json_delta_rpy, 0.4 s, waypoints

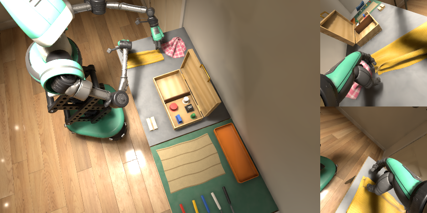R 383 86 50, 2 0 -100, -2 100 0, 42, tips 15 18 124, 24 75 125, 6 76 125, -10 40 66, -21 39 59. L 613 71 52, 1 0 -100, -6 100 0, 42, tips 15 -18 124, 24 -75 125, 6 -75 125, -10 -41 65, -21 -39 60. Base. Camera 311 -826 1230, 13 35 -93, 94 -34 0

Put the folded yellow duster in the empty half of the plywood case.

{"right": {"position": {"x": -0.9, "y": 4.3, "z": 26.4}, "grip": 0.46, "thumb": {"thumb_x": 0.1, "thumb_y": -1.4, "thumb_z": 0.0}, "index": {"index_x": 0.0, "index_y": 0.7, "index_z": -0.2}, "middle": {"middle_x": 0.0, "middle_y": 0.8, "middle_z": 0.0}, "ring": {"ring_x": 0.0, "ring_y": -0.3, "ring_z": 0.2}, "little": {"little_x": 0.5, "little_y": 0.2, "little_z": -0.3}}, "left": {"position": {"x": -0.7, "y": 5.0, "z": 25.4}, "rotation": {"roll": 0.0, "pitch": 0.2, "yaw": 0.0}, "grip": 0.46, "thumb": {"thumb_x": 0.1, "thumb_y": 1.4, "thumb_z": 0.0}, "index": {"index_x": 0.0, "index_y": -0.9, "index_z": -0.1}, "middle": {"middle_x": 0.0, "middle_y": -1.0, "middle_z": 0.0}, "ring": {"ring_x": 0.0, "ring_y": 0.0, "ring_z": -0.1}, "little": {"little_x": 0.6, "little_y": 0.3, "little_z": 0.0}}}
